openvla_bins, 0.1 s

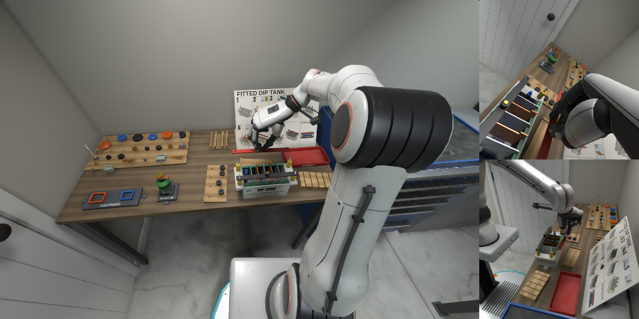R 92 -55 765, -7 66 75, -100 -3 -7, 4, tips 21 52 176, 34 80 178, 8 76 177, -14 58 82, -30 58 74. Base. Camera 710, 0 -66 -75

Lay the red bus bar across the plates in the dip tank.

130 134 119 127 126 125 0 128 128 128 128 128 128 128 128 128 128 128 128 128 128 128 128 128 128
